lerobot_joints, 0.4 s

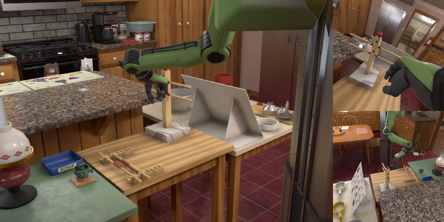R joints 1 42 78 -103 128, 323 -587 230, 3 -24 -97, -70 -70 15, 18, tips 15 30 125, 24 63 126, 7 63 125, -10 40 66. Torso joints 925. Base. Camera 166 660 602, 9 -94 -32, -100 -8 -3
{"j1.pos": 1.5, "j2.pos": 42.4, "j3.pos": 78.4, "j4.pos": -102.7, "j5.pos": 127.6, "grip.pos": 19, "thumb_x.pos": 14.8, "thumb_y.pos": 30.2, "thumb_z.pos": 124.5, "index_x.pos": 24.0, "index_y.pos": 63.3, "index_z.pos": 125.6, "middle_x.pos": 6.8, "middle_y.pos": 63.2, "middle_z.pos": 125.2, "ring_x.pos": -9.9, "ring_y.pos": 39.8, "ring_z.pos": 65.6, "t1.pos": 924.8, "forward.pos": 0.0, "left.pos": 0.0, "turn_left.pos": 0.0}

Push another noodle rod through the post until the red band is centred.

{"j1.pos": 3.0, "j2.pos": 31.1, "j3.pos": 77.4, "j4.pos": -95.4, "j5.pos": 133.1, "grip.pos": 19, "thumb_x.pos": 14.9, "thumb_y.pos": 30.0, "thumb_z.pos": 124.6, "index_x.pos": 24.0, "index_y.pos": 63.4, "index_z.pos": 125.6, "middle_x.pos": 6.8, "middle_y.pos": 63.3, "middle_z.pos": 125.2, "ring_x.pos": -9.9, "ring_y.pos": 40.3, "ring_z.pos": 64.9, "t1.pos": 924.8, "forward.pos": 0.0, "left.pos": 0.0, "turn_left.pos": 0.0}
